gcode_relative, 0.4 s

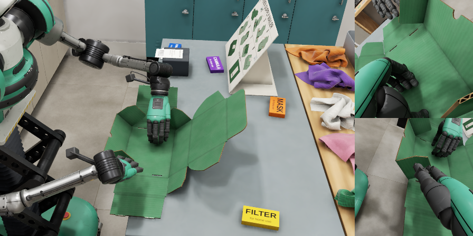R 404 -233 856, -21 4 -98, 24 97 -2, 29, tips 56 104 74, 27 143 96, 4 152 103, -18 145 97, -40 123 85. L 488 63 817, 0 -1 -100, -3 100 -1, 44, tips 17 -16 124, 20 -74 125, 4 -77 125, -13 -78 122, -28 -81 109. Base. Camera 638 -1042 1719, -5 80 -60, 100 8 2

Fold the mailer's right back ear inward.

T1 G91 G1 X68.8 Y-44.4 Z-34.9 A4.6 B-9.9 C-4.6 S28.9
T1 M100 (middle) 0.3 2.1 -2.1
T2 G91 G1 X0.0 Y0.0 Z0.0 A0.0 B0.0 C0.0 S44.3
